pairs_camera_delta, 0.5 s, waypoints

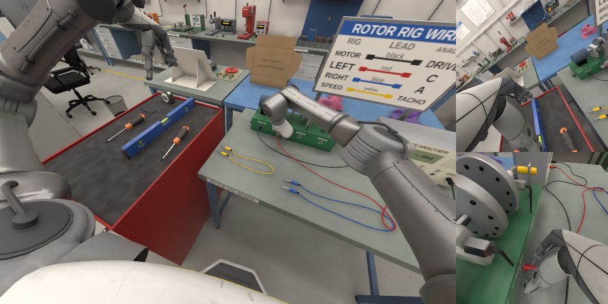R 264 -95 794, -6 15 99, 80 60 -5, 0, tips 18 39 121, 19 61 122, 7 49 68, -11 46 60. L -204 -262 477, 0 67 74, -28 71 -65, 104, tips 9 10 133, 25 -112 135, 6 -113 135, -11 -113 131. Base. Camera 566, 0 -67 -74

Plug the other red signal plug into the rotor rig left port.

R: position x=+5 y=-7 z=+6 rotation rx=+0.1 ry=+0.1 rz=+0.0 grip=+1 thumb thumb_x=+3 thumb_y=+27 thumb_z=-13 index index_x=+5 index_y=-25 index_z=-17 middle middle_x=+0 middle_y=+0 middle_z=+0 ring ring_x=+0 ring_y=-1 ring_z=+1 | L: position x=+1 y=-1 z=+2 rotation rx=-0.1 ry=+0.0 rz=+0.0 | base forward=+0 left=+0 turn_left=+0.0
